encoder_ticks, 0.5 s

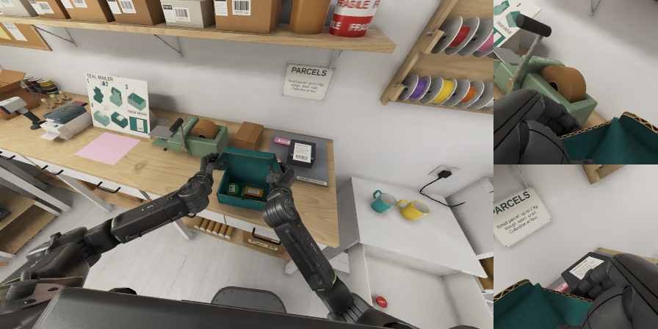R joints 6 9 -38 119 -44 -66 128, 522 -56 1031, 81 47 -34, 50 -87 0, 21, tips 12 24 104, 17 58 106, 4 57 105, -11 56 102, -23 56 92. L joints 24 46 -53 122 -22 -60 152, 540 140 1030, 71 -61 -35, -65 -76 0, 21, tips 13 -24 104, 18 -58 105, 4 -56 105, -10 -56 102, -22 -56 92. Torso joints 815. Base. Head 6 49. Camera 130 9 1483, 66 6 -75, 10 -100 0
2112,2148,1614,3399,1545,1293,3500,21,12,24,104,17,58,106,4,57,105,-11,56,102,-23,56,92,2320,2574,1441,3438,1796,1361,3772,21,13,-24,104,18,-58,105,4,-56,105,-10,-56,102,-22,-56,92,815,0,0,2048,2112,2602

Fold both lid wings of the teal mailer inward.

2109,2110,1590,3379,1496,1276,3510,27,12,21,105,18,57,106,3,62,105,-11,61,102,-23,61,92,2311,2538,1431,3450,1770,1315,3760,27,13,-21,104,18,-59,105,4,-63,104,-10,-60,102,-23,-60,92,815,0,0,2048,2111,2602
